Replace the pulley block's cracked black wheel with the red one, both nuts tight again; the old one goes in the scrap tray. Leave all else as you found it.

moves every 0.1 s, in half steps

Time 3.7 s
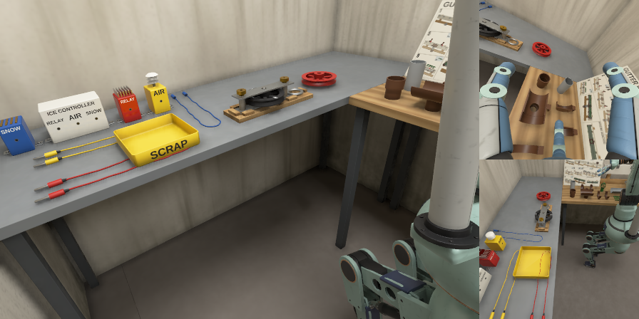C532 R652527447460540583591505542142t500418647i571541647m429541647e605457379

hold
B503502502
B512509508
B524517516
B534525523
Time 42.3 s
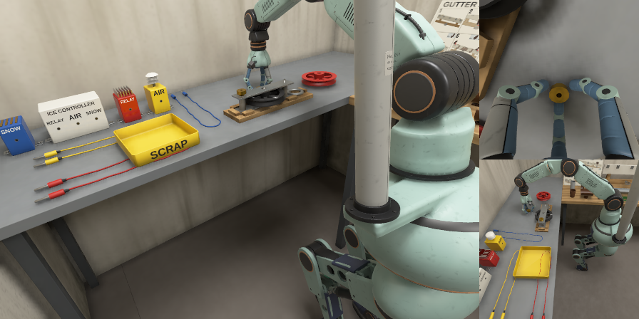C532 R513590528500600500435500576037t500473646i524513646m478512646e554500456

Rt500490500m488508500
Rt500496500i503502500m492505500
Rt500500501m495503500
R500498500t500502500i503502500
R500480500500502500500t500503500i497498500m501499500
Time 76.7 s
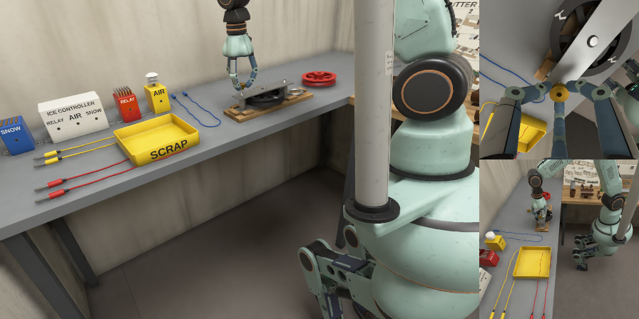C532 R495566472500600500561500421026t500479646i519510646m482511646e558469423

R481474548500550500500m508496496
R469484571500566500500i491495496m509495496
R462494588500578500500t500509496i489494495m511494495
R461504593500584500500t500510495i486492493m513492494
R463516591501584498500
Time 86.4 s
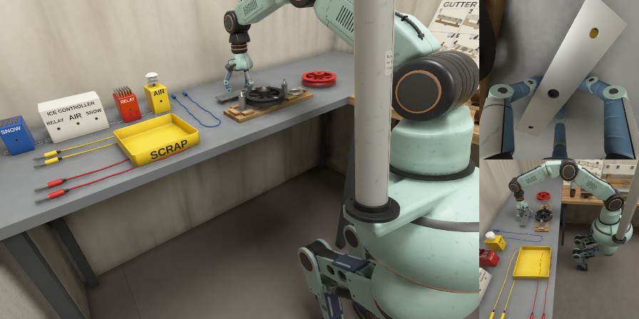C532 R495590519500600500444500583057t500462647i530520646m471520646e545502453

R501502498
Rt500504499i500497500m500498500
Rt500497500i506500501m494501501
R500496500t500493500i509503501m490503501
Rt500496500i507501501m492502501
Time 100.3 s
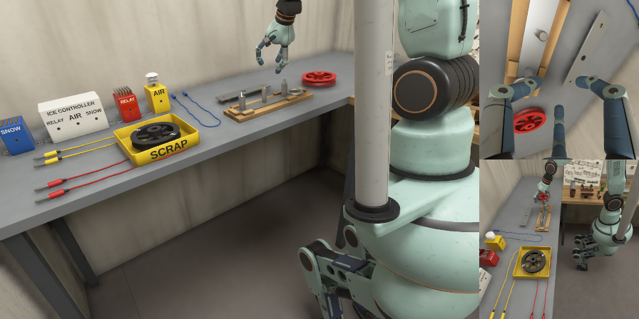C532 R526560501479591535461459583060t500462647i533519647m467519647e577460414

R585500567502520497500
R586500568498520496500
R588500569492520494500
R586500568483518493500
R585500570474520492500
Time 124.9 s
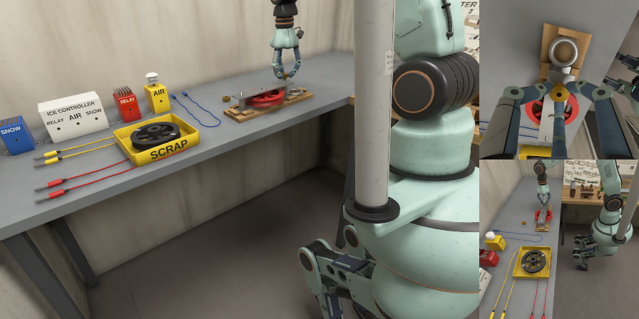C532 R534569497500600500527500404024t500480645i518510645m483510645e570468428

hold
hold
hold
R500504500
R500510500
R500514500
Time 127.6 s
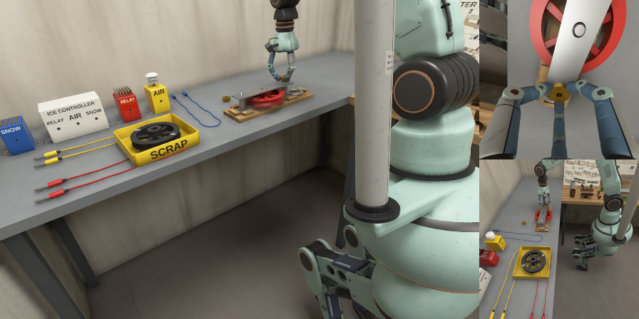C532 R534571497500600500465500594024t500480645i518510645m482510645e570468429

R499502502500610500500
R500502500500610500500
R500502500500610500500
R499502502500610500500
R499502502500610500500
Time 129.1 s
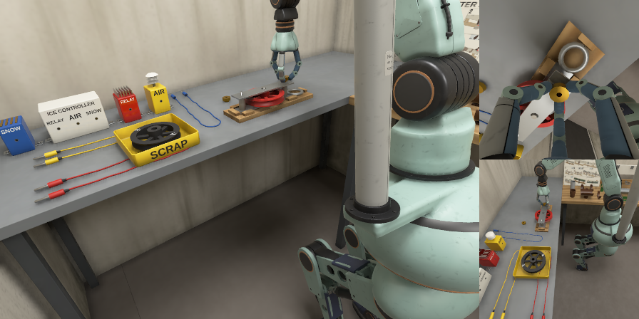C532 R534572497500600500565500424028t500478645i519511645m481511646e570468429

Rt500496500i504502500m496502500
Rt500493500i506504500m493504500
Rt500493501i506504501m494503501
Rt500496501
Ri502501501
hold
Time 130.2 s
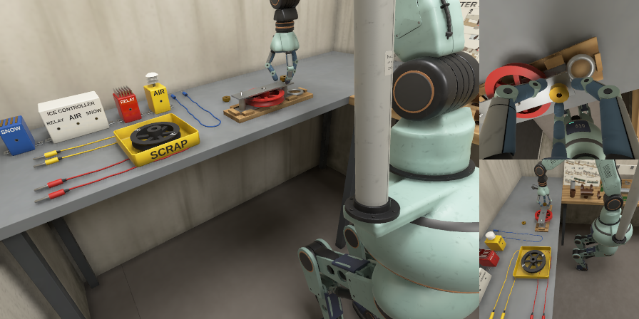C532 R534572497500600500598500480044t500470646i527515647m474515646e570468429

R500500500500392500500
R500500500499390502500
R500498500499390502500
R500498500500390500500
R500500500500390500500
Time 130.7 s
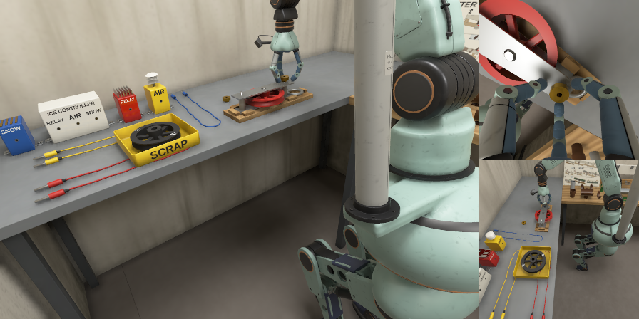C532 R534572497501600500567500575044t500470646i527515647m474515646e570468429

R500500500500390500500
R500500500499392502500
R500500500499390502500
R500500500500388500500
R500500500500390500500
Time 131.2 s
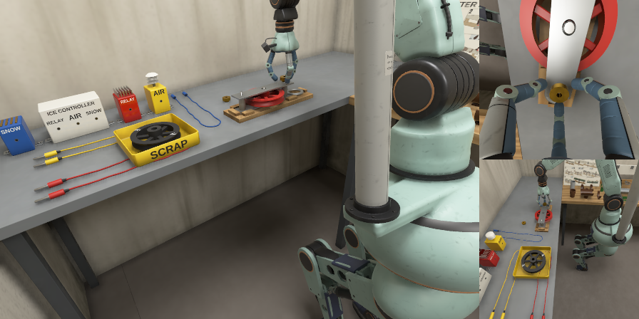C532 R534572497500600500479500598044t500470646i527515647m474515646e570468429

R500500500500392500500
R500500500499390502500
R500498500499390502500
R500498500500390500500
R500500500502390501500
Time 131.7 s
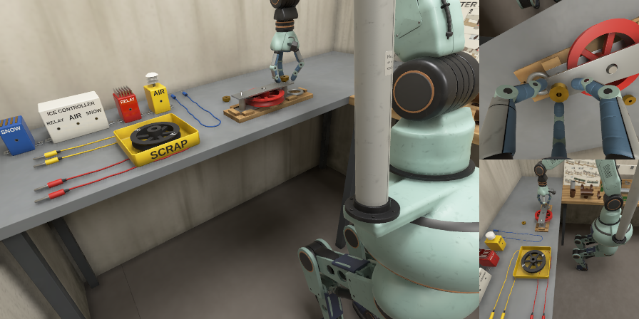C532 R534571497500600500405500532044t500470646i527515647m474515646e570468429

R500500500500390500500
R500500500500390500500
R500500500500390500500
R500500500500392500500
R500498500500392500500
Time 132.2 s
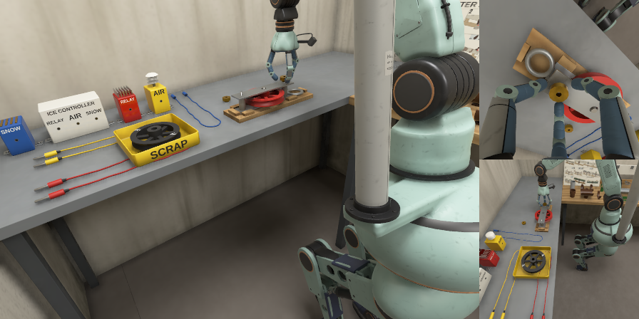C532 R534571497500600500424500435044t500470646i527515647m474515646e570468429

R500500500499390502500
R500500500499388502500t500505500i496498500m504498500
R500500500502390501500t500509500
R500498500502398501500t500504500i496498500m504498500
R500500500500436500500t500504500i496497500m504498500
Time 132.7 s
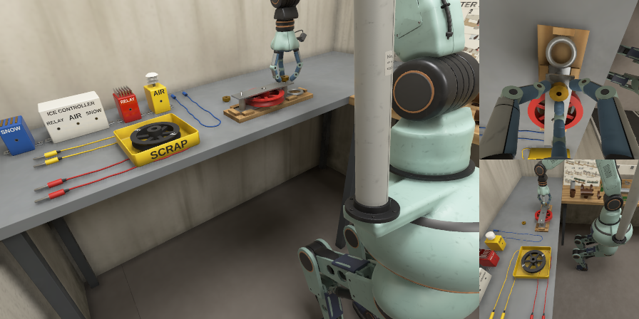C532 R534571497500600500522500403034t500476646i523513647m478513646e570468429

Rt500499500i496497500m504498500
Rt500503499i495497498m504497498
R500498500500508500500t500515493i481490490m518489490
R500498500500546500500t500526487i470483480m529483480
R500498500500588500500t500529483i466481474m534480474
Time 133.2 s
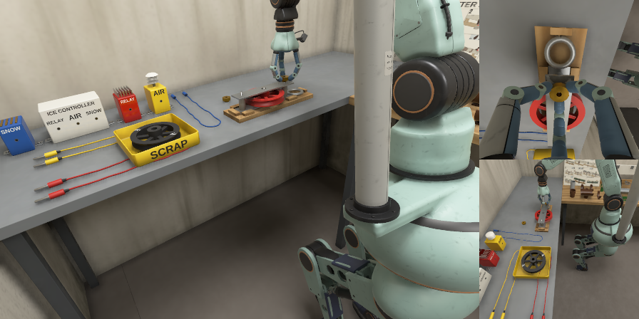C532 R534571497500600500503500400025t500480645i518510645m483510645e570468429

R500498500500606500500t500528484m533481475
R500498500500610500500t500526485i468482476m531481477
R500498500500612500500t500525486i470483478m529482479
R500498500500610500500t500524487i470484479m528483480
R498498499498610499500t500523487i471484480
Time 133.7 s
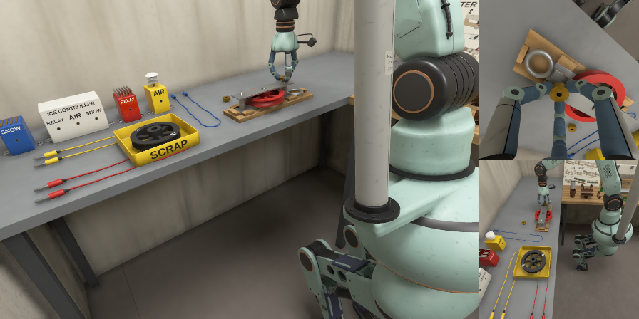C532 R534571497500600500415500447024t500480645i518510645m483511645e570468429

R498498499498610499500m527483481
R500498500500610500500t500523488i472485481
R500498500500610500500
R498498499500610500500
R498498499500610500500
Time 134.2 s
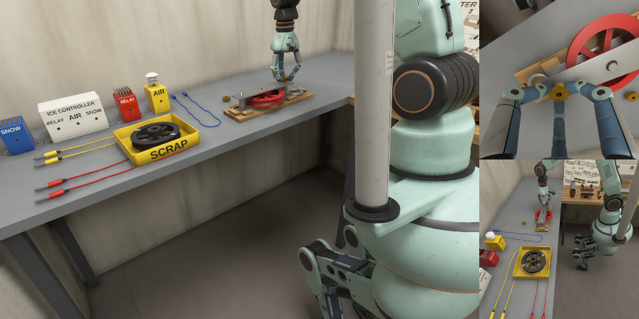C532 R534571497500600500411500546024t500480645i518510645m483510645e570468429

R498498499500610500500m527484482
R500498500498612499500i473485482
R500498500498612499500t500522488m526484482
R498498499500610500500
R498498499500610500500m526485483
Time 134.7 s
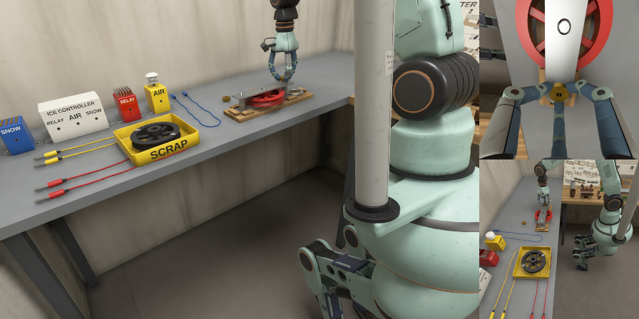C532 R534572497500600500496500600024t500480645i518510645m483510645e570468429

R500498500500610500500
R500498500501610498500
R498498499501610498500
R500498500500610500500
R500498500500612500500
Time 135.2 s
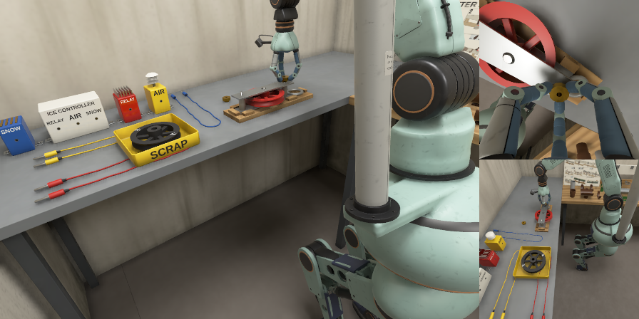C532 R534572497500600500584500554024t500480645i518510645m483511645e570468429

R500498500500610500500
R500498500500610500500
R500498500500610500500
R500498500500612500500
R500498500500610500500
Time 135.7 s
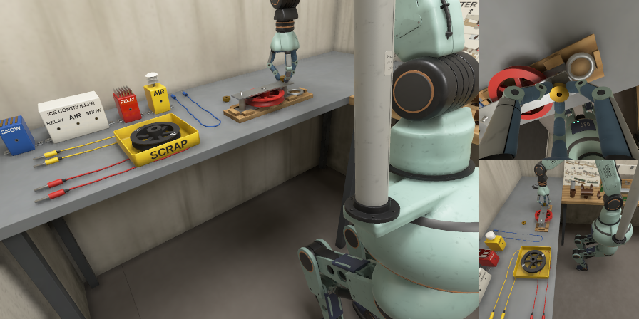C532 R534572497500600500589500454024t500480645i518510645m483511645e570468429

R500498500501600498500t500517492i479489488m520487488
R500498500501562498500t500506498i492496497m507495497
R500498500500522500500t500499500i501500500m499501500
Rt500497500i502501500m498502500
Rt500495500i504502500m496502500
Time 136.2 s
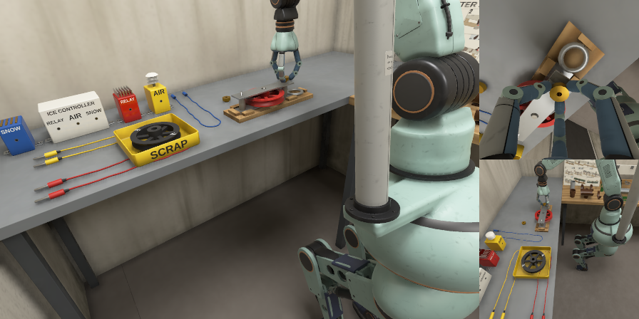C532 R534571497500600500565500424030t500477646i520511646m480512646e570468429

Rt500492500i506504500m493503500
hold
Rm496502501
Rt500499501
hold
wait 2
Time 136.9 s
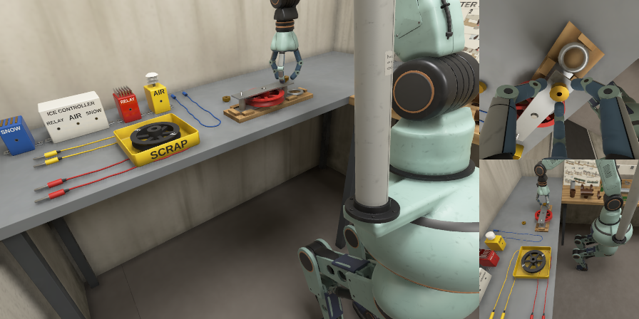C532 R534571497500600500565500424044t500470647i526515646m474515647e570468429

R500500500500454500500
R500500500500408500500
R500500500500392500500
R500500500500390500500
R500500500500390500500
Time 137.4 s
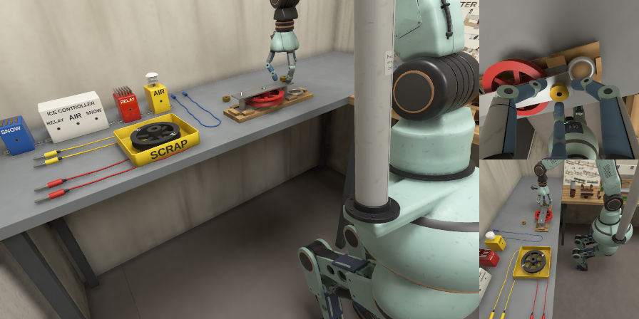C532 R534571497500600500599500490044t500470647i526515646m474515647e570468429

R500500500499390502500
R500500500499390502500
R500500500500392500500
R500500500500390500500
R500500500500390500500
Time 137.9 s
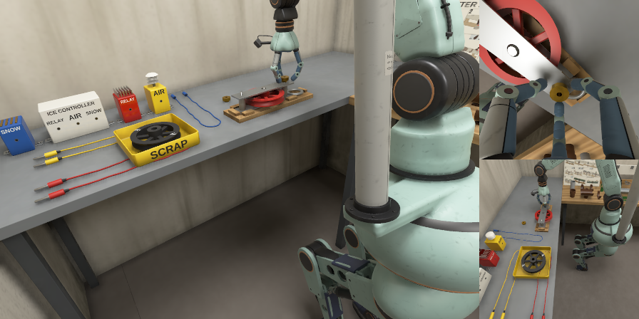C532 R534571497500600500567500574044t500470647i526515646m474515647e570468429

R500500500500390500500
R500500500500390500500
R500500500499390502500
R500500500499390502500
R500500500500390500500
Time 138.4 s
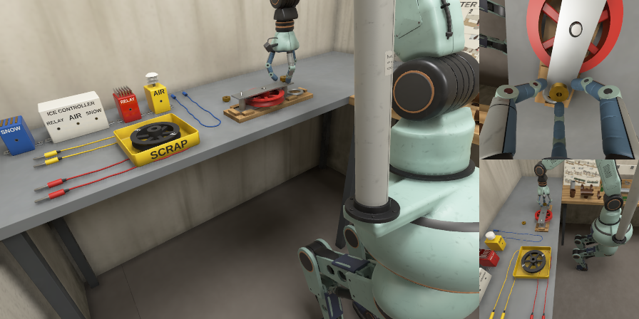C532 R534571497500600500459500591044t500470647i526515646m474515647e570468429

R500500500500392500500
R500500500500390500500
R500500500500392500500
R500500500500390500500
R500500500499390502500
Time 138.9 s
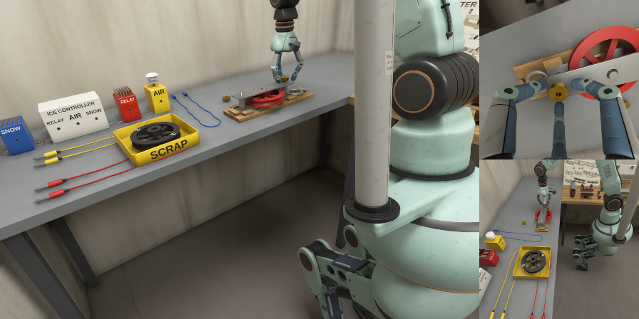C532 R534571497500600500401500511044t500470647i526515646m474515647e570468429

R500500500499390502500
R500500500500390500500
R500500500502390501500
R500500500502390501500
R500500500500390500500
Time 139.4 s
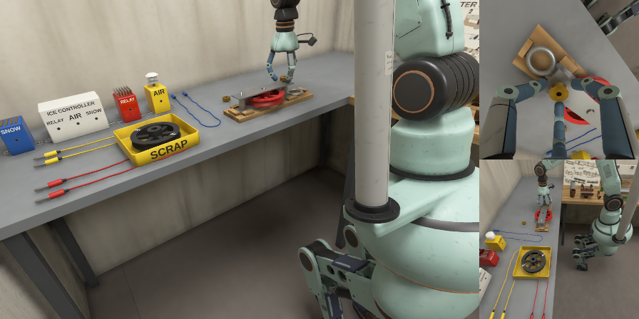C532 R534571497500600500432500427044t500470647i526515646m474515647e570468429

R500500500500390500500t500506500i496498501m504497500
R500500500500390500500i492495501
R501500498500398500500t500506500i496498500m505497500
R500500500500436500500t500505500i495497500m505497500
R500500500500478500500t500504499i495497498m504498499
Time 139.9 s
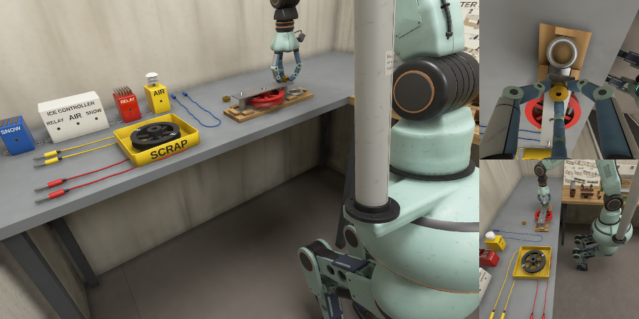C532 R534571497500600500525500403031t500477647i520512647m479512647e570468429

Rt500513494i483490491m515491492
R500500500500508500500t500514493i482490490m516491491
R500500500500548500500t500512494i485491492m513492493
R498498499500588500500t500511495
R498498499500606500500t500512494i483490491m514491492
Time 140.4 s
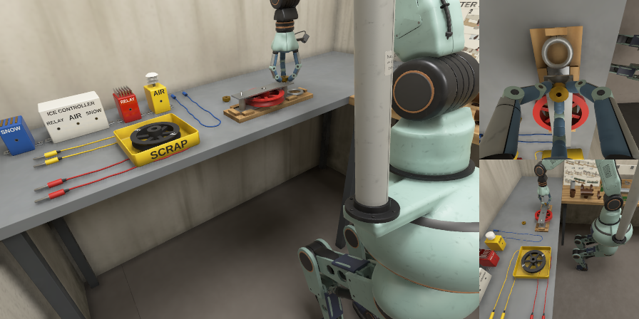C532 R534572497500600500492500400026t500479646i518510646m482511645e570468429

R500498500500610500500t500516492i479489488m518489489
R500498500500610500500t500519491i476487486m521487488
R500498500500610500500t500521489i473485482m524485484
R500498500500608500500
R500498500500608500500i474485483
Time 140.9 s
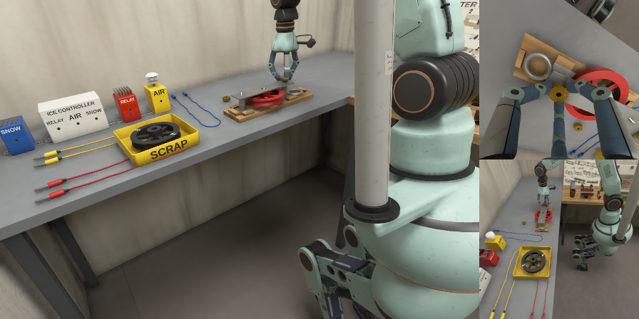C532 R534572497499600500410500456025t500479646i517510645m482510645e570468429

R500498500498610499500m524486485
R500498500498612499500
R500498500501610498500
R501498498501610498500
R501498498500610500500
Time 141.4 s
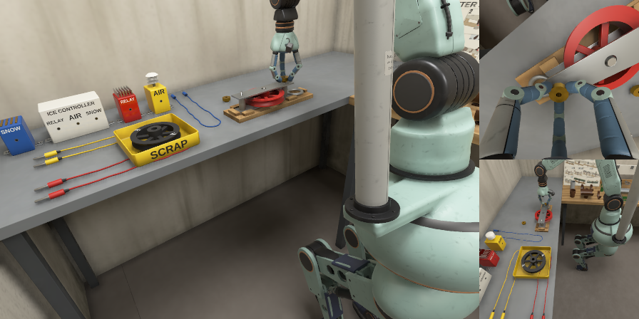C532 R534572497500600500417500555025t500479645i517510645m482510645e570468429

R500498500500612500500
R500498500500612500500
R501498498500610500500
R501498498500610500500
R501498498500610500500
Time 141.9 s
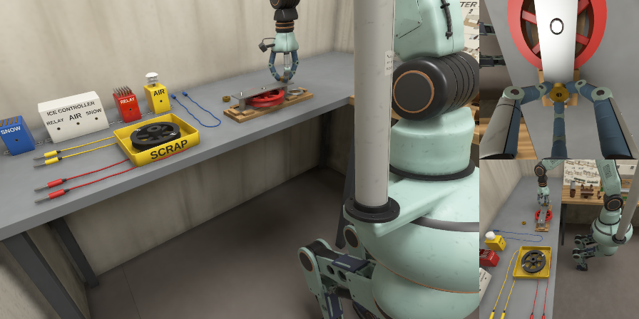C532 R534572497500600500506500600025t500480645i517510646m482510645e570468429

R501498498500610500500
R501498498498610499500
R500498497498610499500
R500498497500610500500m523485485
R501498498500610500500
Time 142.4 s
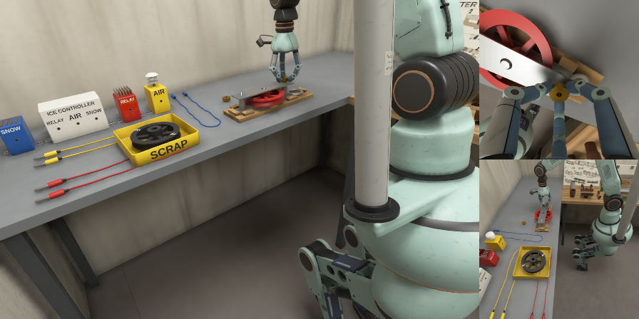C532 R534572497500600500584500554024t500480645i517510646m483511645e570468429

R500498500500610500500
R498498499500610500500
R500498497500610500500
R498498499500610500500
R498498499498602499500t500516493i480488488m518488490
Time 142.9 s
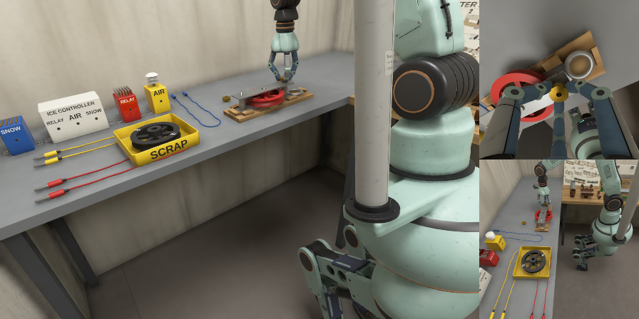C532 R534572497500600500584500446024t500480645i517510646m482510645e570468429

R498498499500564500500t500505498i493496497m506496497
R498498499500524500500t500499500i501501500m499500500
Rt500497500i502502500m497501500
Rt500496500i503502500m496502500
Rt500493500i506504500m493504500
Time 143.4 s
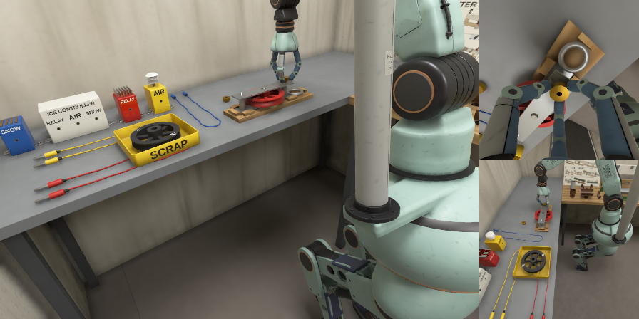C532 R534572497500600500565500424030t500476646i520511646m480511645e570468429

Ri507504500m494503501
Ri504503500
Rm498501501
hold
hold
R500500500500454500500
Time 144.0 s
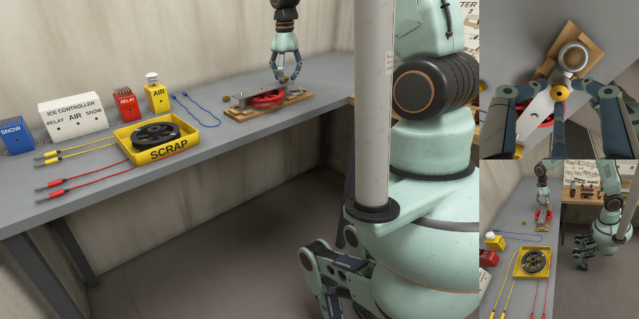C532 R534572496500600500565500424044t500470646i526515646m474515647e570468429

R500500500500408500500
R500500500500390500500
R502500501500390500500
R502500501500392500500
R500500500499390502500
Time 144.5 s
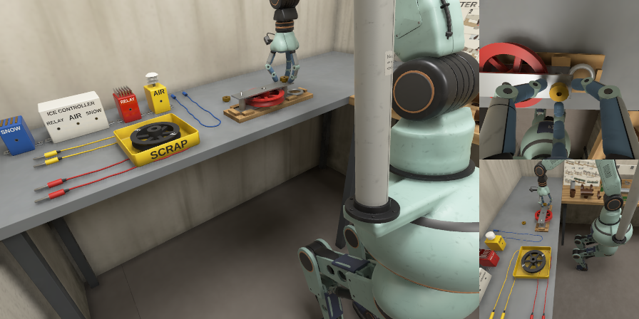C532 R534572497501600500598499521044t500470646i526515646m474515647e570469429

R500500500499390502500
R500500500502390501500
R500500500502392501500
R500500500500390500500
R500500500500390500500
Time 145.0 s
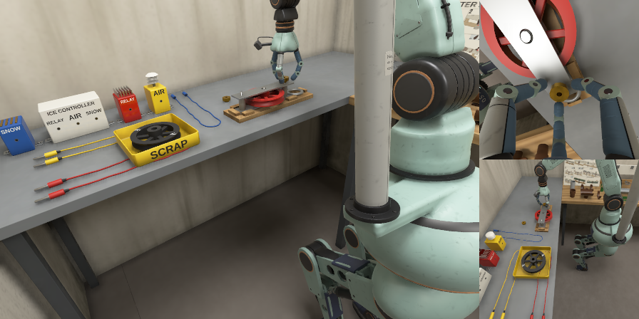C532 R534572497500600500531499595044t500470646i526515646m474515647e570468429

R500500500499390502500
R500500500499392502500
R500500500500390500500
R500500500500390500500
R500500500500390500500
